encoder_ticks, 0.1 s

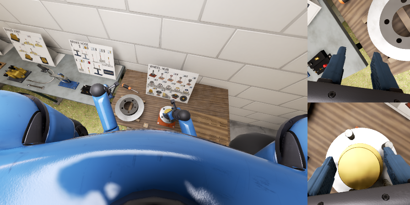R joints -18 -25 123 8 -71 161, 354 -95 141, 38 26 -89, 58 -81 1, 83. L joints 21 -8 129 0 -97 100, 425 351 247, 39 16 -91, -77 -48 -41, 44. Torso joints 823. Base. Camera 89 5 917, 40 3 -92, 8 -100 0
1843,1762,3443,2140,1240,3885,83,2289,1958,3521,2046,948,3184,44,823,0,0,2048

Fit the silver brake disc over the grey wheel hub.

1841,1763,3460,2138,1221,3889,83,2290,1958,3521,2046,948,3184,44,823,0,0,2048
